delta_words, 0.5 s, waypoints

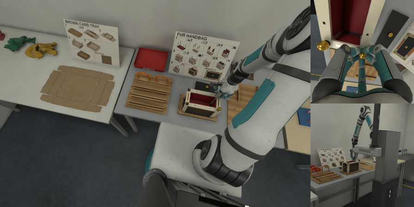R 404 786 399, 0 100 0, 79 0 62, 15, tips 0 -16 146, 15 -6 146, 9 13 146, -9 11 146, -14 -4 146. Base. Camera 938, 0 92 39, 100 0 0

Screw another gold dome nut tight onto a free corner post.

R left 1 away 1 cw 60 close 14t500518489i477510483m486480483r515480483l526505482 B500500500
